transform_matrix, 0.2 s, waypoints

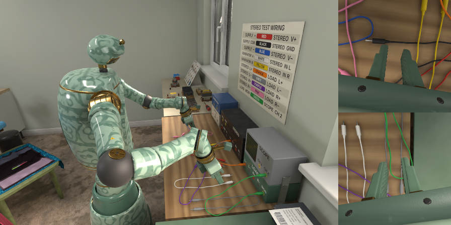R 448 -435 159, 41 0 -91, -1 -100 -1, 23. L 549 65 89, 38 -11 -92, -30 -95 -1, 23. Base. Camera 151 -962 707, 21 89 -41, 97 -25 -7
right matrix: 0.913 -0.006 0.408 0.448 -0.008 -1.000 0.003 -0.435 0.408 -0.006 -0.913 0.159; gripper: 0.023
left matrix: 0.874 -0.297 0.384 0.549 -0.277 -0.955 -0.107 0.065 0.398 -0.013 -0.917 0.089; gripper: 0.023
base: 0.000 0.000 0.000

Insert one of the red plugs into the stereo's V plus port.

right matrix: 0.913 -0.006 0.407 0.448 -0.008 -1.000 0.004 -0.435 0.407 -0.007 -0.913 0.159
left matrix: 0.875 -0.297 0.384 0.549 -0.277 -0.955 -0.107 0.065 0.398 -0.012 -0.917 0.089
base: 0.003 0.005 -0.019
